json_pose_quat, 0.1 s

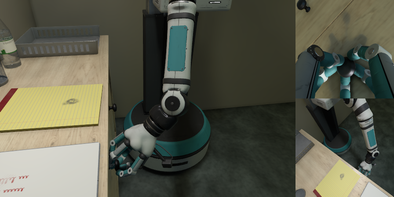R 700 -334 659, 15 -69 -71, -14 -73 67, 20, tips 0 -15 140, 21 -9 144, 12 16 143, -11 16 143, -20 -8 144. Camera 1122 -309 1174, -82 13 -56, 15 99 1
{"arm": {"position": [0.700, -0.334, 0.659], "rotation": [0.367, 0.925, -0.036, 0.095], "gripper": 0.020, "thumb": [0.000, -0.015, 0.140], "index": [0.021, -0.009, 0.144], "middle": [0.012, 0.016, 0.143], "ring": [-0.011, 0.016, 0.143], "little": [-0.020, -0.008, 0.144]}}

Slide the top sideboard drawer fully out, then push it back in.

{"arm": {"rotation": [0.370, 0.923, -0.036, 0.095], "gripper": 0.021, "thumb": [0.000, -0.016, 0.140], "middle": [0.013, 0.016, 0.142], "ring": [-0.012, 0.016, 0.142], "little": [-0.020, -0.008, 0.143]}}
